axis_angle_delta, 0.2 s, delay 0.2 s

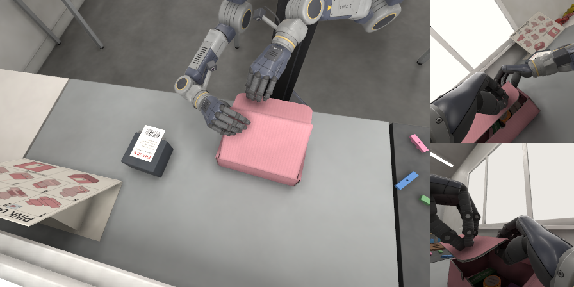R 442 -84 148, 20 92 -33, 61 14 78, 7, tips 16 30 123, 24 53 123, 7 50 124, -8 49 117, -23 47 107. L 352 -83 165, 42 -17 -89, -83 32 -45, 0, tips 14 -41 124, 21 -52 126, 4 -51 126, -13 -52 122, -28 -53 109. Base. Camera 713 -28 682, -34 -21 -92, -28 95 -11

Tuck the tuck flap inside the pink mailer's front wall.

right position: 0.0 0.0 0.0; rotation: 0.32 0.86 -0.40 0.8; gripper: 0.0; thumb: 0.2 2.9 -1.2; index: 0.0 0.0 0.0; middle: -0.1 -0.8 -0.5; ring: -0.2 -1.1 -0.7; little: 0.2 -0.4 -0.2
left position: 1.7 0.0 -3.6; rotation: -0.33 -0.95 0.00 13.1; gripper: 0.0; thumb: 0.4 -2.4 -1.1; index: -0.1 1.6 -0.7; middle: 0.0 0.7 -0.4; ring: 0.0 0.0 0.0; little: 0.0 0.0 0.0
base: 0.0 0.0 0.0
